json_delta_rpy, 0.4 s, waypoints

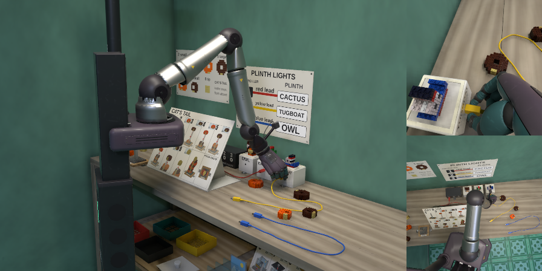R 567 -20 50, 47 43 -77, 28 -90 -33, 1, tips 12 40 122, 15 67 127, 6 45 63, -10 43 56, -22 42 51. Base. Camera -213 -1426 602, 29 93 -24, 95 -30 0

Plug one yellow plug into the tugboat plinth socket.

{"arm": {"position": {"x": -12.6, "y": -7.8, "z": 14.8}, "rotation": {"roll": 0.1, "pitch": 0.0, "yaw": 0.6}, "grip": 0.29, "thumb": {"thumb_x": 2.4, "thumb_y": -21.4, "thumb_z": 2.3}, "index": {"index_x": 0.0, "index_y": 12.0, "index_z": -1.9}, "middle": {"middle_x": 0.0, "middle_y": -1.2, "middle_z": 9.7}, "ring": {"ring_x": 0.0, "ring_y": -1.7, "ring_z": 7.0}, "little": {"little_x": 0.4, "little_y": -2.1, "little_z": 6.1}}}
